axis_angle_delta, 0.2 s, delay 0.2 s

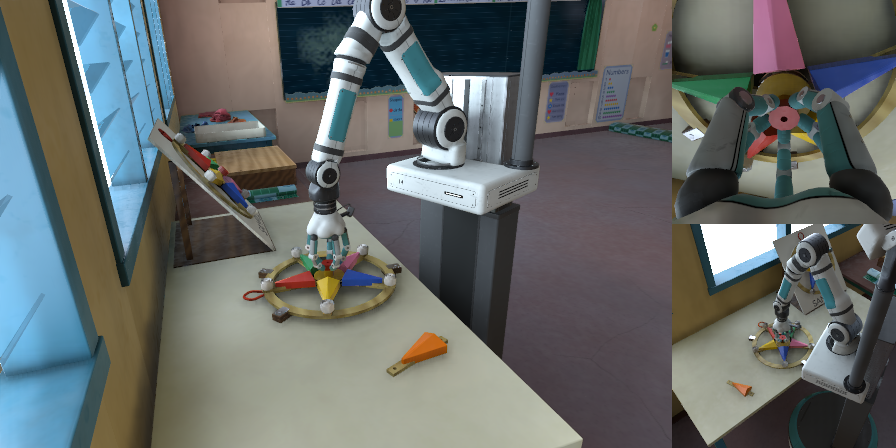R 417 -81 69, 0 0 -100, 73 69 0, 31, tips 0 -22 146, 22 -7 147, 14 19 146, -14 20 147, -23 -7 146. Base. Camera 1074 771 610, -58 -72 -37, -76 64 -5

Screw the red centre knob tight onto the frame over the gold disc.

position: 0.1 0.2 -0.1; rotation: 0.00 0.00 -1.00 48.5; gripper: 1.6; thumb: 0.0 1.0 -0.5; index: -1.5 0.7 -0.7; middle: -0.9 -1.2 -0.7; ring: 1.2 -1.2 -0.7; little: 1.5 0.3 -0.7
base: 0.0 0.0 0.0
